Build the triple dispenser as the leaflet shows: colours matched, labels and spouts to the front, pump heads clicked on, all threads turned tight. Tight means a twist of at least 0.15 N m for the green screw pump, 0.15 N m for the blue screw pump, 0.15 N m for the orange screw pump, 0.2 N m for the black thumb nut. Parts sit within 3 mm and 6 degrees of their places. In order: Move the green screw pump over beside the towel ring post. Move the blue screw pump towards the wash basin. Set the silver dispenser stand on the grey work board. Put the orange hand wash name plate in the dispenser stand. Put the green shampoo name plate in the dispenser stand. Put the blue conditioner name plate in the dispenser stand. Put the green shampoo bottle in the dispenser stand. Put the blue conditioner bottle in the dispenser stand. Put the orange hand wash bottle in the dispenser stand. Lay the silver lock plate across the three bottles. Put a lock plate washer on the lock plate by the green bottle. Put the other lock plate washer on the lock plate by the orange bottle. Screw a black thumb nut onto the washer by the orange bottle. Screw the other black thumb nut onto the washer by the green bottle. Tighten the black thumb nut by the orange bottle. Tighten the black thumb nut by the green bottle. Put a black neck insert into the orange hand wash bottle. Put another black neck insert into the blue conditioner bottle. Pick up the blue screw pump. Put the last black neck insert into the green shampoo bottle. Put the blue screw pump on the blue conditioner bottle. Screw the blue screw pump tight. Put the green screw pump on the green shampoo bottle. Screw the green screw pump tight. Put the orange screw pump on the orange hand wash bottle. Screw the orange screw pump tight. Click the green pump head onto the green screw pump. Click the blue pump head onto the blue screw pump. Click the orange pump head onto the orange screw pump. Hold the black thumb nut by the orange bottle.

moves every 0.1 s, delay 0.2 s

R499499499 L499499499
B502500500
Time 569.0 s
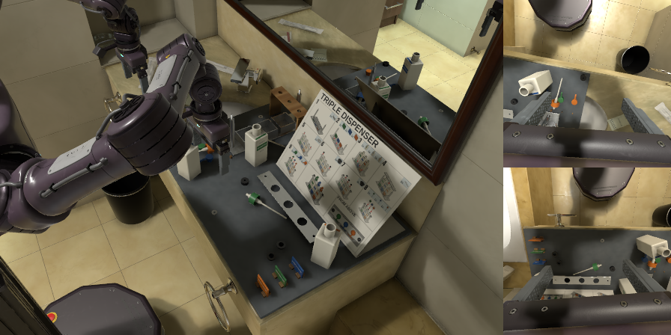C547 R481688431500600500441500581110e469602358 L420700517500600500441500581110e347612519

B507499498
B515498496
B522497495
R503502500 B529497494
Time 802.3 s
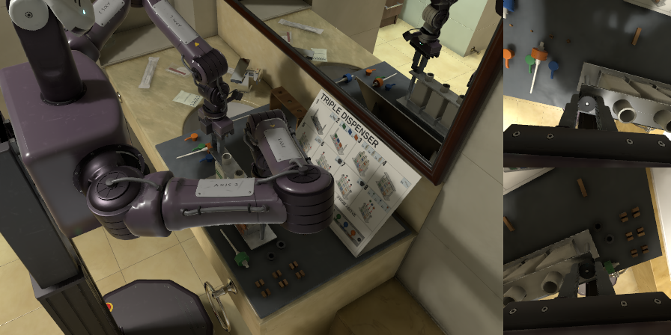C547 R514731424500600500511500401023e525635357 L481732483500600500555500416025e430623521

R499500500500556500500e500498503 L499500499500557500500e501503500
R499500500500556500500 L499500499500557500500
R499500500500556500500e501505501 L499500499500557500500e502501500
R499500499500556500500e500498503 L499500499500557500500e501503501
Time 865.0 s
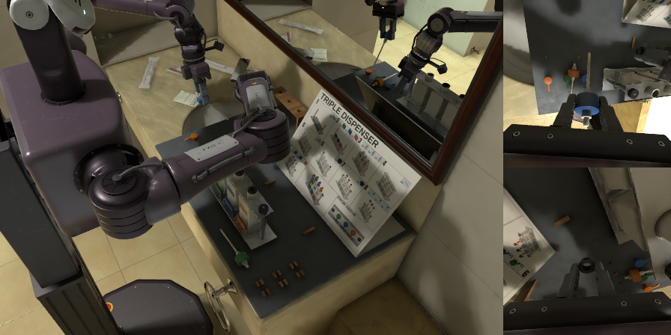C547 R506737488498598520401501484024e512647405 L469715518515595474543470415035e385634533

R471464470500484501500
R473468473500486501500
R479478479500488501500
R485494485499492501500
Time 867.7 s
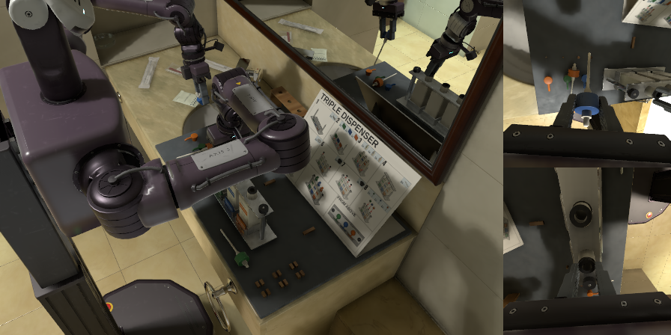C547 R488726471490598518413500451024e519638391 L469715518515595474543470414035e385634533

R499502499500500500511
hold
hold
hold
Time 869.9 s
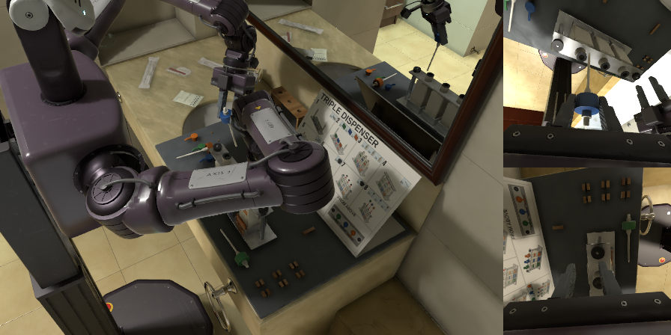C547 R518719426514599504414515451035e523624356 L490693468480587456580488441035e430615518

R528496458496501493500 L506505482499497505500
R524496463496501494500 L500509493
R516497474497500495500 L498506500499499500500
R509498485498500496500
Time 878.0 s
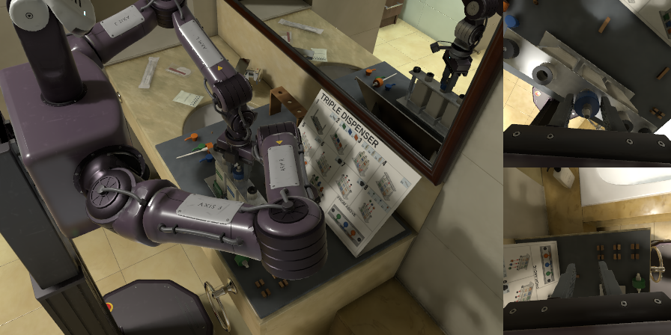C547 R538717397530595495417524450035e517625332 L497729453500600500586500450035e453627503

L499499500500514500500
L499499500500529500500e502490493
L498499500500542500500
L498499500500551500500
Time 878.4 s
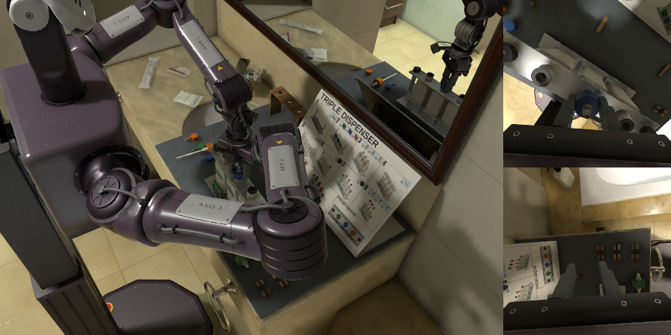C547 R538717397530595495417524450035e517625332 L498729453500600500581500442035e453626503

L498500500500555500500
L498499500500556500500e501484488
Re500496504 L498499500500556500500
L498500500500556500500
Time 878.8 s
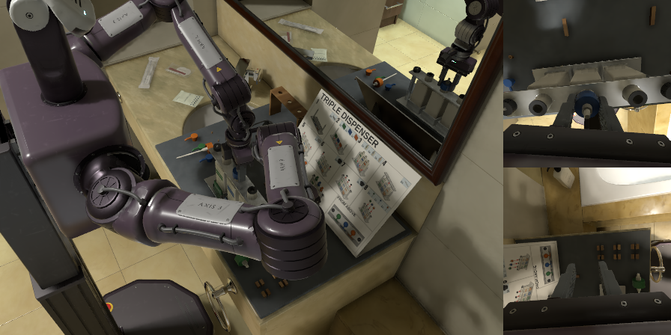C547 R538717397530595495417524450035e517625332 L498729453500600500511500401035e453618498

L498499500500556500500
L499499501500556500500e501485485
L499499501500556500500e501491490
L499499500500556500500
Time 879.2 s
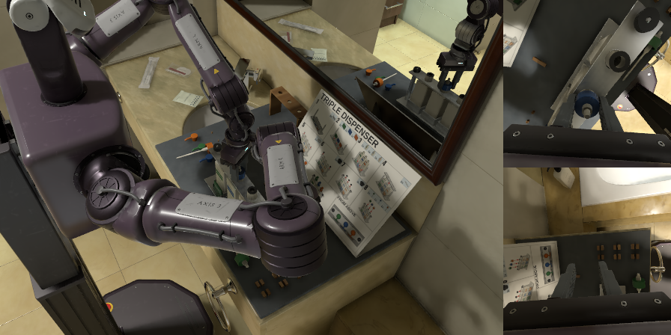C547 R538717397530595495417524450035e517624333 L497729453500600500439500420035e453613494

L499500501500556500500e501499497
L499499501500556500500e501504503
L499499501500556499500e501501500
L499500500500554499500
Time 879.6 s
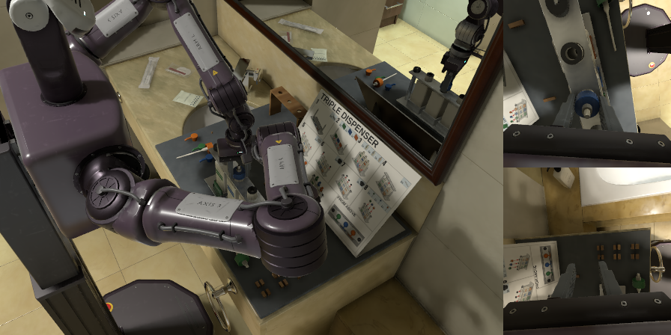C547 R538717397530595495417524450035e517624333 L497730453500600500400500494035e453610490

L499499500500544500500
L499499500500532500500
L499499500500517499500
hold
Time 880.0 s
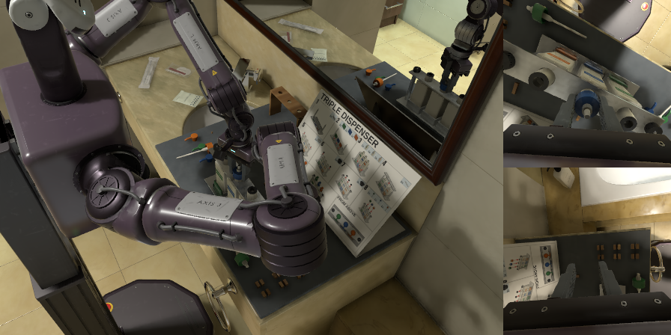C547 R538717397530595495417524450035e517624333 L497730453500600500425500566035e453608488

hold
hold
L499499500500500500500
L499499500500500500510
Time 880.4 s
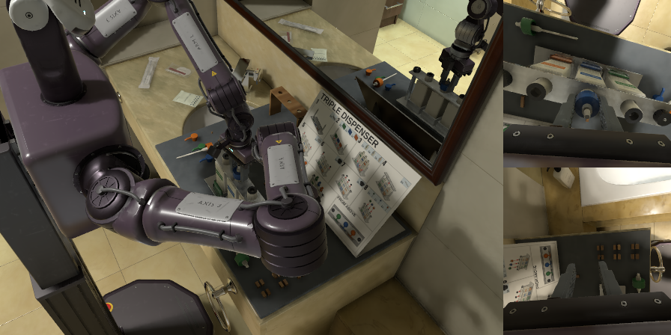C547 R538717397530595495417524450035e517624333 L497730453500600500436500577035e453606487

hold
hold
hold
hold
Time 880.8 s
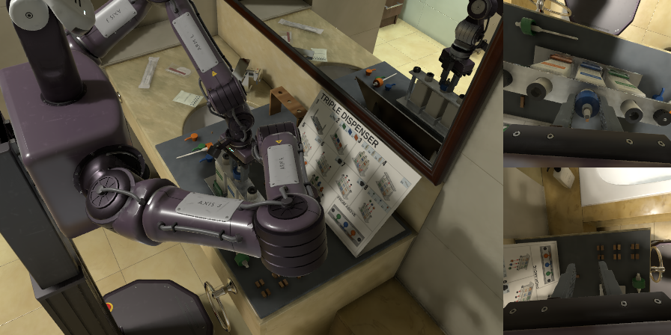C547 R538717397530595495417524450035e517624333 L497730453500600500436499577035e453606486

hold
L498500501500492500500
L498500501500478500500
L499499500500464500500
L499499500500452499500
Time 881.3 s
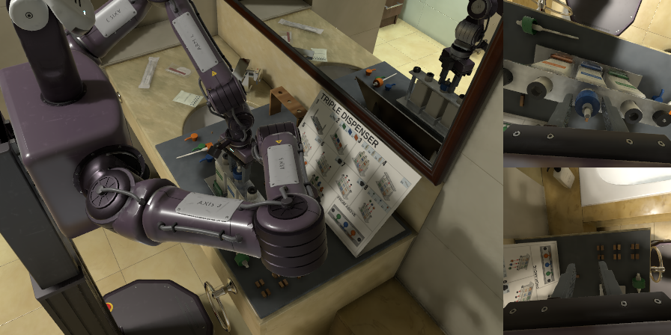C547 R538717397530595495417524450035e517624333 L497730453500600500429499570045e453608488

L498500500500446500500
L498500501500444500500
L499499501500443500500
L499499500500443500500e500515511
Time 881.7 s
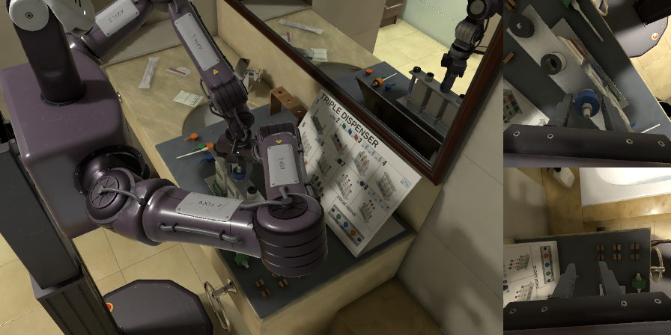C547 R538717397530595495417524450035e517624333 L497730453500600500401500514045e453612493

L498500500500444500500
L498500500500444500500
L499499500500443500500
L499499501501443500500e500515508
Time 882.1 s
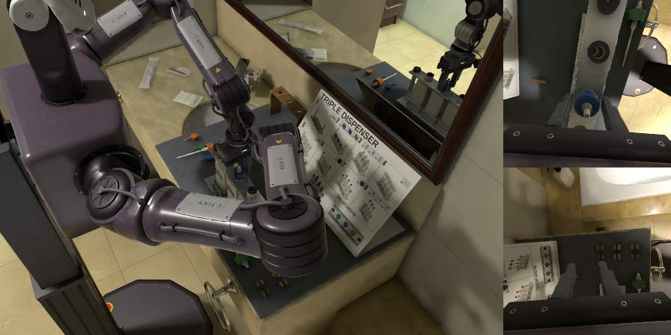C547 R538717397530595495417524450035e517624333 L497730453500600500426500433045e453619499

L498500501501443500500
L499500500500444499500
L499500500500444499500e500514505
L498499500500443500500
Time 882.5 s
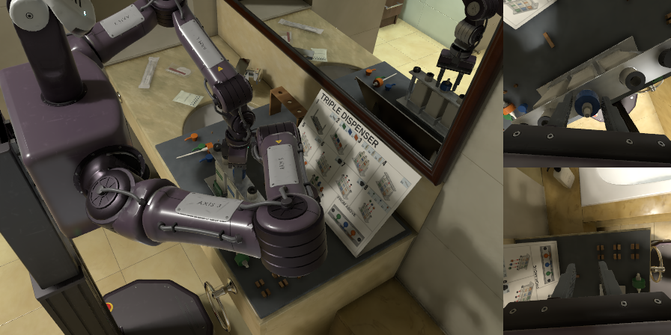C547 R538717397530595495417524450035e517624333 L497730453500600500504500400045e453627503

L498499500500443500500e501508501
L498500501500443500500e501501499
L499500500500444500500e501500499
L499499500500444500500e501501499
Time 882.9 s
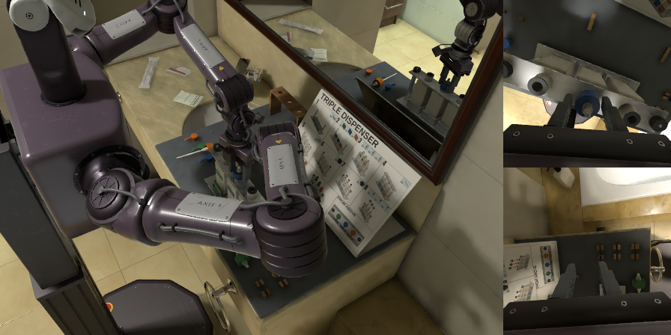C547 R538717397530595495417524450035e517624333 L497730453500600500579500439045e453632505

L498499500500443500500e501501499
L498499500500443500500e501501499
L498500500500443500500e501500499
L499500500500444500500e501500499
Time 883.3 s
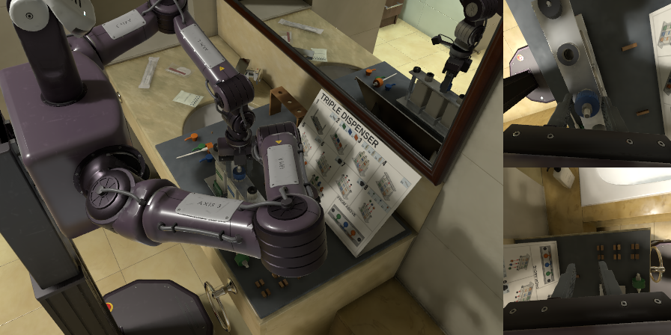C547 R538717397530595495417524450035e517624333 L497730453500600500598500521045e453632505

L499499500500450500500
L498499500500461500500e500500500
L498499501500476500482e500493498
L499499501500490499500
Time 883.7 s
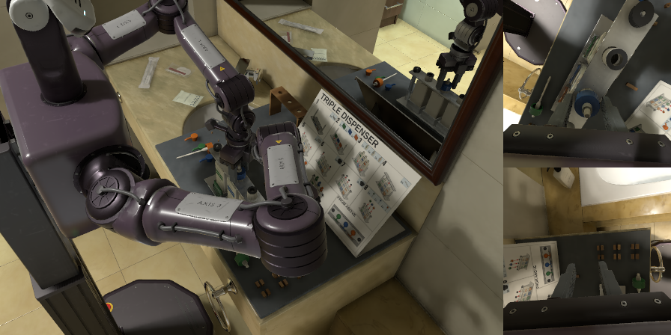C547 R538717397530595495417524450035e517624333 L497730453500600500551500586045e453633505

hold
L498500501500500500500
hold
hold
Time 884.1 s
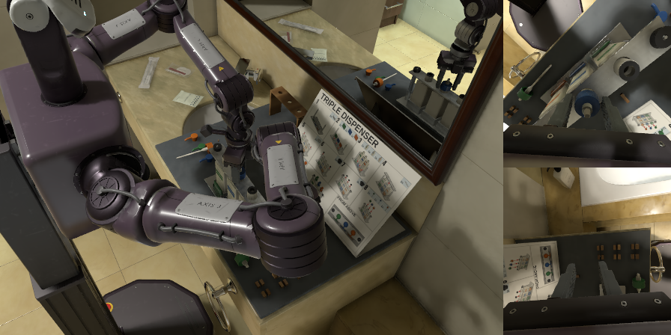C547 R538717397530595495417524450035e517624332 L497730453500600500530500595044e453631505

L499499500500508500500
L499499500500522500500
L499500500500536500500e502490494
L499500500500548500500
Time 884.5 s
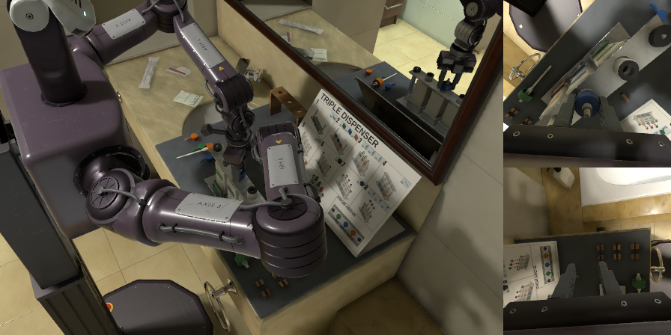C547 R538717397530595495417524450035e517624333 L497730453500600500535500594035e453631505

L498500500500555500500
L498500500500556500500e502485491
L499500500500557500500
L499500500500557500500e502484489
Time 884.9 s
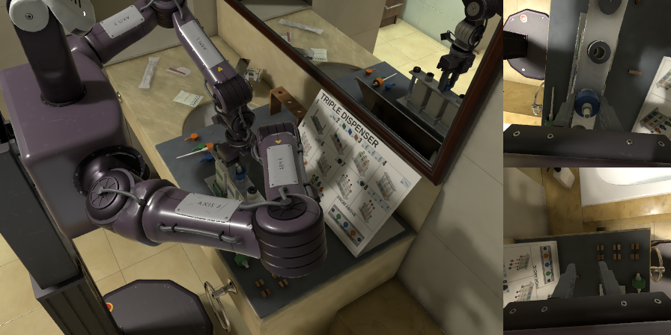C547 R538717397530595495417524450035e517624333 L497730453500600500586500550035e453626502

L498500500500557500500
L498500500500557500500
L499500500500556500500e501485487
L499500500500556500500
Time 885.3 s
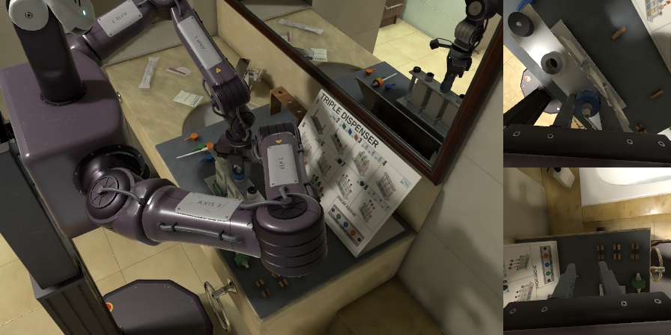C547 R538717397530595495417524450035e517624333 L497730453500600500594500466035e453618498

L498500500500557500500
L498500500500557500500e500492492
L499500500499557500500e500498498
L499500500499557500500e501500499
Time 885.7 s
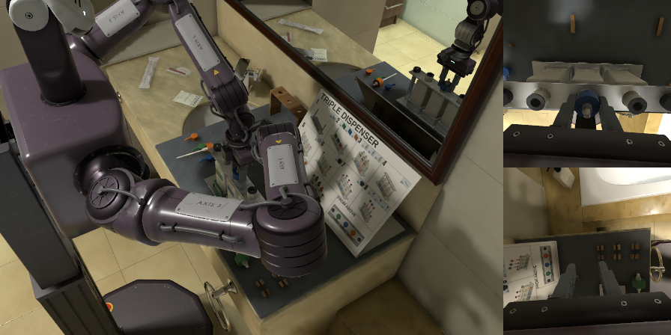C547 R538717397530595495417524450035e517624333 L497730453500600500535501406035e454612492

L498500500500556499500e501501500
L498500500500556499500e501503502
L499500500500557500500e501502501
L499500500500557500500e501502499
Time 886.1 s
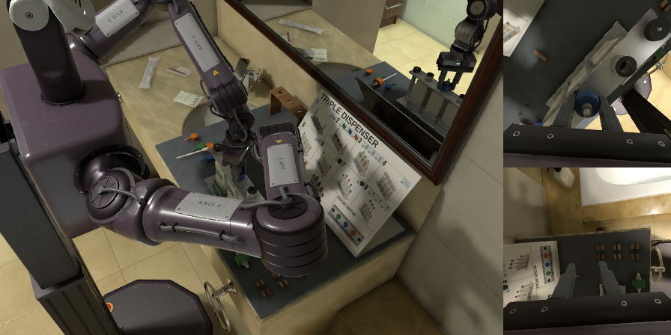C547 R538717397530595495417524450035e517624333 L497730453500600500451500413035e454611491

L499500500500557500500e501501498
L499499500500557500500e501499498
L499500500499557500500e501501500
L499500500499557500500
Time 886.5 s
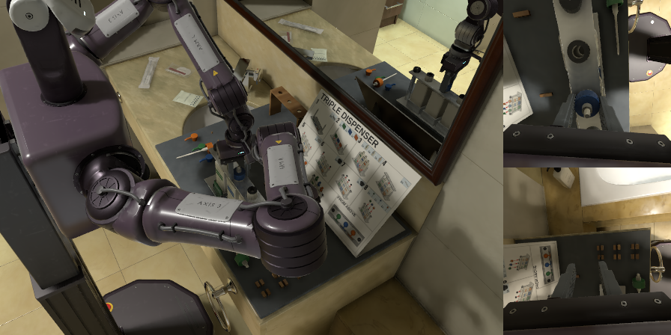C547 R538717397530595495417524450035e517624333 L497730453500600501402500482035e454611491

L499499500500550500500
L499499500500538499500
L499499500500524499500
L499499500500511500500
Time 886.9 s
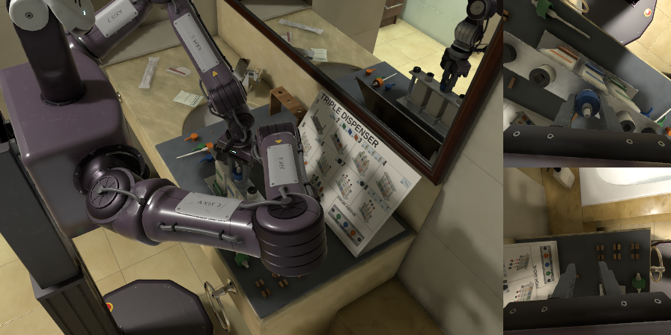C547 R538717397530595495417524450035e517624333 L497730453499600500421499561035e454608488

hold
hold
L499499500499499499510
L499499500499499499509
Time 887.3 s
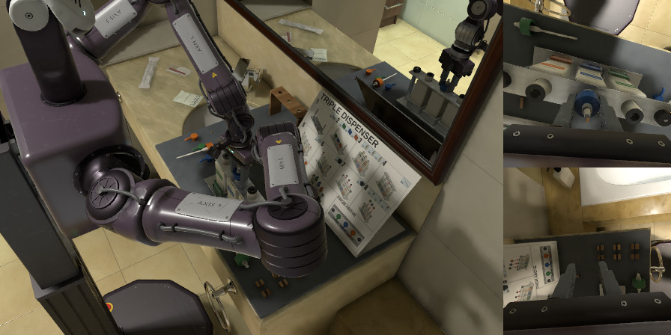C547 R538717397530595495417524450035e517624333 L497730453499600501436499577035e454606486

hold
hold
hold
L498500501
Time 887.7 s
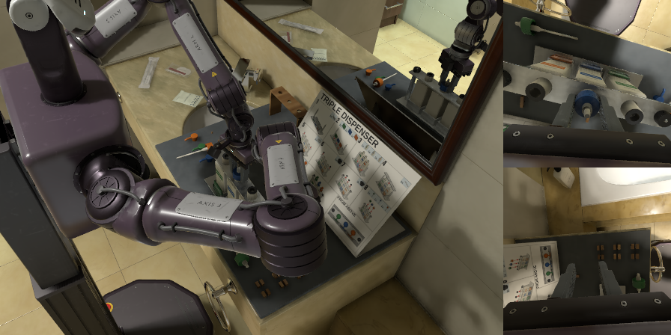C547 R538717397530595495417524450035e517624333 L497730453500600500436500577043e453607486

L498500501500498500500
L498500501500486500500
L499499500500471500500
L499499501500457500500
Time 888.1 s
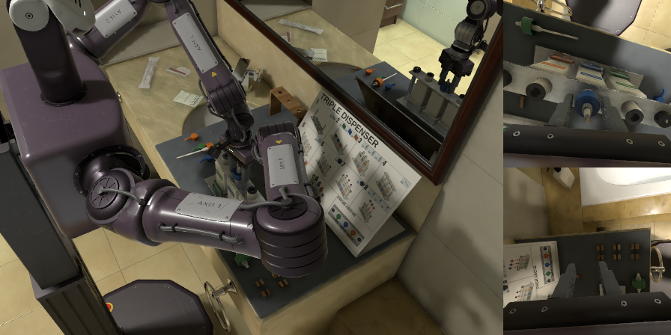C547 R538717397530595495417524450035e517624333 L497730453500600500435500576044e453607486

L499499501500448500500
L498500501500444500500
L498500500500443500500
L498500500500444500500
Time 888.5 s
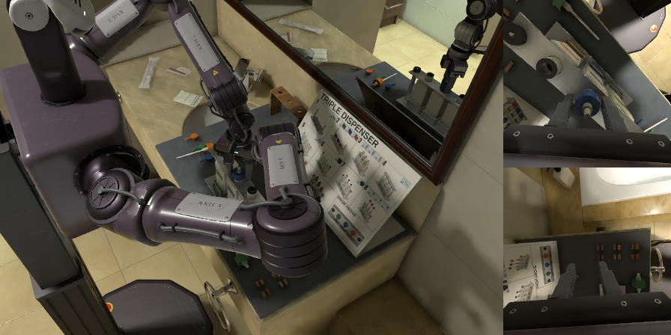C547 R538717397530595495417524450035e517624333 L498730453500600500403500525044e453611492

L498499500500444500500
L499499500500443500500
L499500500500443500500e501515507
L498500501500444500500
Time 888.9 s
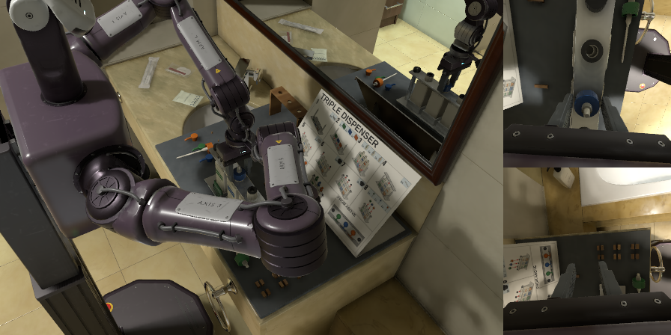C547 R538717397530595495417524450035e517624333 L497730453500600500419500442044e453619499

L498499500500444500500
L499500500500443500500
L499500501500443500500
L498500501500443500500e500513504
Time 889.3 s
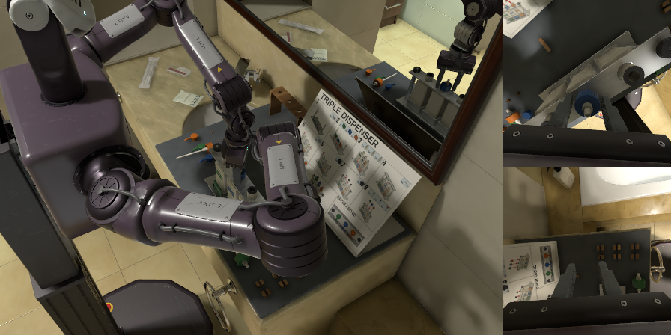C547 R538717397530595495417524450035e517624333 L497730453500600500492500400044e453626503

L498499500501443500500
L499499500500444500500e501505500
L498500500500444500500e500502501
L499499500500443500500e501497498
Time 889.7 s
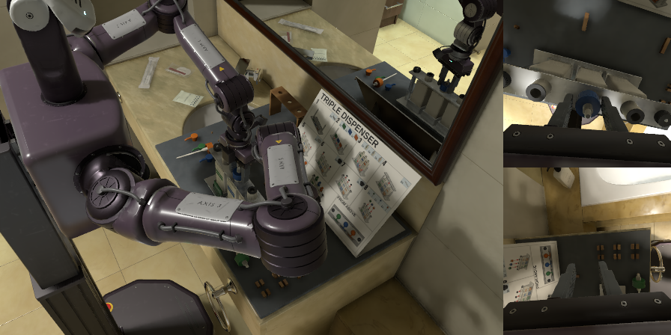C547 R538717397530595495417524450035e517624333 L497730453500600500572500430044e453632505

L499499500500443500500
L498499500500443500500e501501499
L498500500500443500500e501500499
L499499500500444500500e501497498
